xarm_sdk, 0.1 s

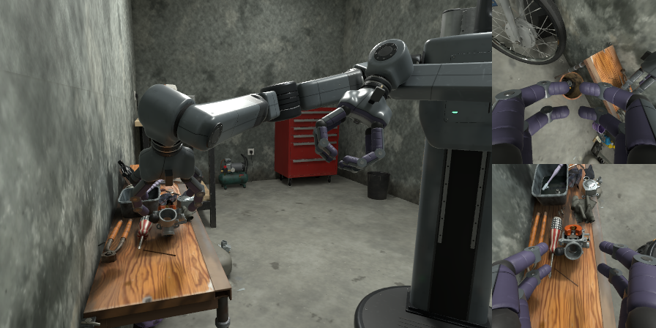R 615 -644 115, -43 -43 -79, -70 72 0, 88, tips 22 -54 176, 22 53 176, -22 53 176, -22 -53 176. L 495 -286 212, 50 -30 -81, 19 -88 44, 14, tips 22 17 156, 22 -17 156, -22 -17 156, -22 17 156. Camera 1171 -130 337, -86 -47 -18, -48 88 0
right.set_servo_cartesian([615.3, -643.7, 115.2, -179.8, -37.4, -135.8])
right.set_gripper_position(494)
right.move_thumb(22.1, -53.6, 176.1)
right.move_index(22.1, 53.5, 175.7)
right.move_middle(-22.1, 53.5, 175.7)
right.move_ring(-22.1, -53.5, 175.7)
left.set_servo_cartesian([494.9, -285.7, 212.4, 151.2, -22.4, 24.0])
left.set_gripper_position(79)
left.move_thumb(22.1, 16.7, 156.2)
left.move_index(22.1, -16.5, 155.7)
left.move_middle(-22.1, -16.5, 155.7)
left.move_ring(-22.1, 16.8, 155.9)

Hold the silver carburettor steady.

right.set_servo_cartesian([611.3, -648.4, 106.9, -179.7, -37.3, -135.9])
right.set_gripper_position(495)
right.move_thumb(22.1, -52.9, 176.1)
right.move_index(22.1, 53.8, 175.7)
right.move_middle(-22.1, 53.8, 175.7)
right.move_ring(-22.1, -53.8, 175.7)
left.set_servo_cartesian([495.2, -285.6, 212.5, 151.1, -22.3, 24.2])
left.set_gripper_position(81)
left.move_thumb(22.1, 16.5, 155.4)
left.move_index(22.1, -17.1, 156.1)
left.move_middle(-22.1, -17.1, 156.1)
left.move_ring(-22.1, 17.1, 156.1)
